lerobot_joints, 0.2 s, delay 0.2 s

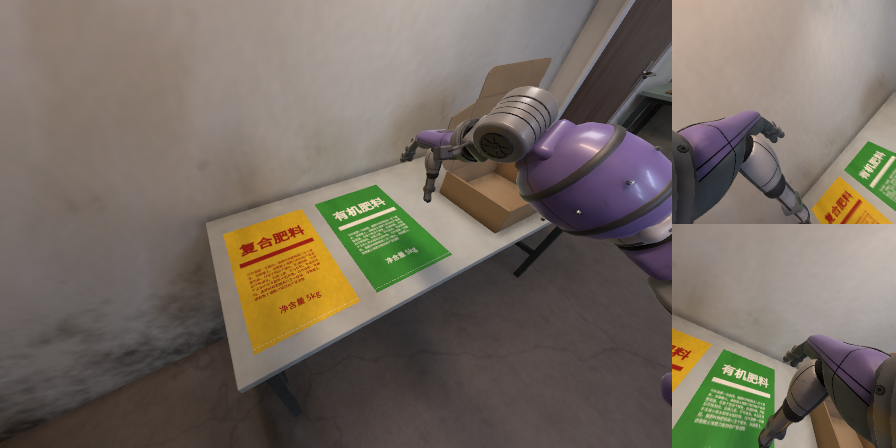R joints 61 60 -31 117 45 -73 40, 537 -271 1094, 23 2 -97, 97 3 23, 96, tips 15 -12 123, 24 105 124, 6 106 125, -10 40 67. L joints 152 -9 -41 19 43 -104 22, 531 18 1535, 13 0 -99, -99 0 -13, 96, tips 15 12 123, 23 -106 124, 6 -106 125, -10 -40 66. Torso joints 491. Base. Head -11 45. Camera 134 -15 1386, 70 -13 -70, -19 -98 0
{"right_j1.pos": 60.6, "right_j2.pos": 59.7, "right_j3.pos": -31.2, "right_j4.pos": 116.9, "right_j5.pos": 45.1, "right_j6.pos": -72.9, "right_j7.pos": 39.5, "right_grip.pos": 100, "right_thumb_x.pos": 15.0, "right_thumb_y.pos": -12.3, "right_thumb_z.pos": 123.0, "right_index_x.pos": 23.7, "right_index_y.pos": 105.4, "right_index_z.pos": 124.3, "right_middle_x.pos": 6.1, "right_middle_y.pos": 106.3, "right_middle_z.pos": 125.3, "right_ring_x.pos": -10.2, "right_ring_y.pos": 40.1, "right_ring_z.pos": 66.5, "left_j1.pos": 152.1, "left_j2.pos": -9.3, "left_j3.pos": -41.5, "left_j4.pos": 19.3, "left_j5.pos": 43.2, "left_j6.pos": -104.2, "left_j7.pos": 22.3, "left_grip.pos": 100, "left_thumb_x.pos": 15.1, "left_thumb_y.pos": 12.3, "left_thumb_z.pos": 123.0, "left_index_x.pos": 23.2, "left_index_y.pos": -105.6, "left_index_z.pos": 124.3, "left_middle_x.pos": 5.9, "left_middle_y.pos": -106.2, "left_middle_z.pos": 125.3, "left_ring_x.pos": -10.1, "left_ring_y.pos": -40.0, "left_ring_z.pos": 66.0, "t1.pos": 490.7, "forward.pos": 0.0, "left.pos": 0.0, "turn_left.pos": 0.0, "pan.pos": -10.7, "tilt.pos": 44.7}

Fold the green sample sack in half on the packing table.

{"right_j1.pos": 64.7, "right_j2.pos": 48.6, "right_j3.pos": -41.0, "right_j4.pos": 120.8, "right_j5.pos": 29.1, "right_j6.pos": -70.8, "right_j7.pos": 45.3, "right_grip.pos": 100, "right_thumb_x.pos": 14.9, "right_thumb_y.pos": -12.0, "right_thumb_z.pos": 123.1, "right_index_x.pos": 23.1, "right_index_y.pos": 105.6, "right_index_z.pos": 124.3, "right_middle_x.pos": 5.9, "right_middle_y.pos": 106.3, "right_middle_z.pos": 125.3, "right_ring_x.pos": -10.2, "right_ring_y.pos": 40.1, "right_ring_z.pos": 66.4, "left_j1.pos": 151.8, "left_j2.pos": -9.2, "left_j3.pos": -41.5, "left_j4.pos": 19.7, "left_j5.pos": 43.2, "left_j6.pos": -104.3, "left_j7.pos": 22.4, "left_grip.pos": 100, "left_thumb_x.pos": 15.1, "left_thumb_y.pos": 12.0, "left_thumb_z.pos": 123.1, "left_index_x.pos": 22.6, "left_index_y.pos": -105.7, "left_index_z.pos": 124.2, "left_middle_x.pos": 5.5, "left_middle_y.pos": -106.2, "left_middle_z.pos": 125.3, "left_ring_x.pos": -10.0, "left_ring_y.pos": -40.0, "left_ring_z.pos": 65.9, "t1.pos": 491.1, "forward.pos": 0.0, "left.pos": 0.0, "turn_left.pos": 0.0, "pan.pos": -10.7, "tilt.pos": 44.7}
